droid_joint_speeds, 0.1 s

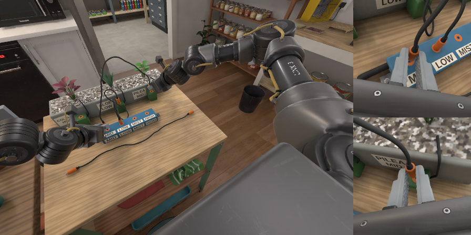R joints 99 45 -115 100 -24 -20 -69, 696 -244 88, 71 31 -64, 41 -91 1, 13. L joints 95 24 -114 115 -26 -42 -56, 582 22 67, 63 -48 -61, -60 -80 1, 13. Torso joints 636. Base. Camera 118 -41 530, 57 -34 -75, -52 -86 0

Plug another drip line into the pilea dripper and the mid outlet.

[0.04, 0.06, 0.01, 0.01, -0.03, 0.05, -0.02, 1.00, 0.02, -0.02, 0.01, 0.01, -0.04, -0.01, 0.05, 1.00, 0.000, 0.000, 0.000, 0.00]
